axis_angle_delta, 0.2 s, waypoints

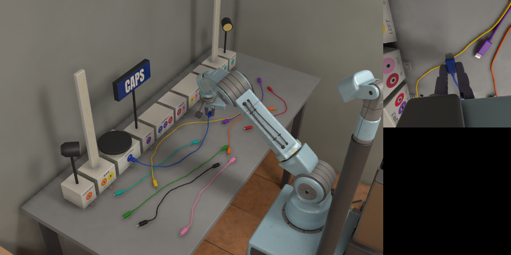R 623 -267 53, 8 -21 -98, -95 -32 -1, 15. Base. Camera -151 1123 1286, 40 -66 -64, -85 -53 1

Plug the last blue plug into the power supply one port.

position: 0.6 1.8 1.1; rotation: 0.00 0.00 1.00 9.0; gripper: 0.0
